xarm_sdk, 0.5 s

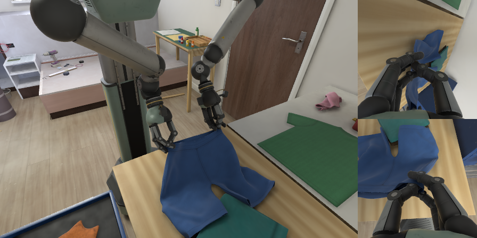R 495 -99 116, 64 -10 -76, -16 -99 0, 0, tips 0 3 141, 23 -10 141, 0 15 151, -23 -9 141. L 523 124 118, 65 -10 -76, 75 -12 65, 0, tips 0 -4 140, 23 4 141, 0 -17 149, -23 4 142. Base. Camera 910 -364 594, -65 48 -59, 60 80 0
right.set_servo_cartesian([495.3, -98.6, 115.7, -179.9, -40.6, -9.1])
right.set_gripper_position(0)
right.move_thumb(0.0, 2.8, 141.4)
right.move_index(23.0, -9.8, 141.4)
right.move_middle(0.0, 14.7, 150.6)
right.move_ring(-23.0, -8.5, 141.1)
left.set_servo_cartesian([522.9, 124.5, 117.7, 139.3, -0.1, 81.3])
left.set_gripper_position(0)
left.move_thumb(0.0, -3.7, 139.7)
left.move_index(23.0, 3.9, 141.4)
left.move_middle(0.0, -17.5, 149.5)
left.move_ring(-23.0, 3.8, 141.7)
base.move(0.0, 0.0, 0.0)

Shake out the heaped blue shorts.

right.set_servo_cartesian([453.6, -93.1, 80.7, -180.4, -43.8, -8.7])
right.move_thumb(0.0, 16.0, 132.7)
right.move_index(23.0, -10.0, 141.4)
right.move_middle(0.0, -9.2, 140.5)
right.move_ring(-23.0, -9.2, 140.5)
left.set_servo_cartesian([480.3, 130.3, 82.0, 136.3, 0.1, 81.4])
left.move_thumb(0.0, -13.7, 133.7)
left.move_index(23.0, 3.1, 141.3)
left.move_middle(0.0, 5.6, 140.4)
left.move_ring(-23.0, 3.7, 141.8)
base.move(0.0, -0.2, 0.0)
